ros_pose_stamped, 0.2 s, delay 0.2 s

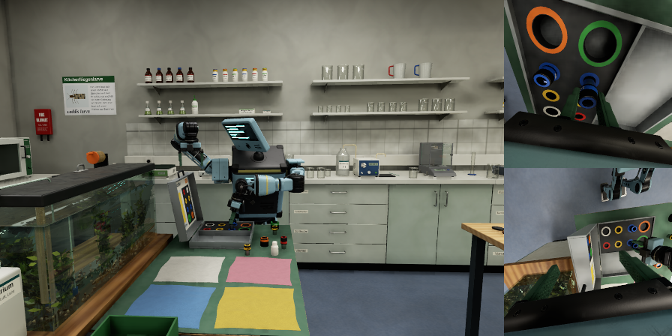R 319 -400 385, 0 0 -100, 0 100 0, 110. L 435 -171 76, -3 -27 -96, 99 -10 0, 30. Base. Camera 2184 -128 579, -99 4 -12, 4 100 -1
right_pose: {position: {x: 0.3194, y: -0.3996, z: 0.3853}, orientation: {x: 0.000, y: -1.000, z: 0.000, w: 0.000}}
right_gripper: {position: 0.1100}
left_pose: {position: {x: 0.4350, y: -0.1711, z: 0.0756}, orientation: {x: 0.735, y: 0.664, z: -0.101, w: 0.090}}
left_gripper: {position: 0.0304}
base: {forward: 0.0000, left: 0.0000, turn_left: 0.000}

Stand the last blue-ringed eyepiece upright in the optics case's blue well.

left_pose: {position: {x: 0.4352, y: -0.1705, z: 0.0639}, orientation: {x: 0.735, y: 0.664, z: -0.101, w: 0.090}}
left_gripper: {position: 0.0226}
